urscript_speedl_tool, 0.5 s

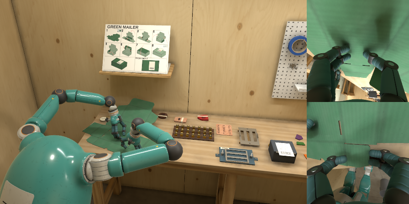R -160 1033 1311, -27 94 21, 83 34 -45, 46, tips 0 -32 130, 12 31 131, -12 31 130. L -220 1023 1460, 28 93 -23, 49 7 87, 30, tips 0 21 143, 12 -27 144, -12 -25 146. Base. Camera 1863, -1 47 88, 100 2 0

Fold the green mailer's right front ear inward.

speedl(in_tool([0.001, -0.014, 0.004, 0.00, 0.00, 0.00]), a=5) # right
rq_move(162) # right
set_thumb([0.000, 0.000, 0.000]) # right
set_index([0.000, -0.003, 0.000]) # right
set_middle([0.000, 0.000, 0.000]) # right
speedl(in_tool([0.000, 0.000, 0.000, 0.00, 0.00, 0.00]), a=5) # left
rq_move(187) # left
set_thumb([0.000, 0.000, 0.000]) # left
set_index([0.000, 0.000, 0.000]) # left
set_middle([0.000, 0.000, 0.000]) # left
set_base([0.000, 0.000, 0.000])
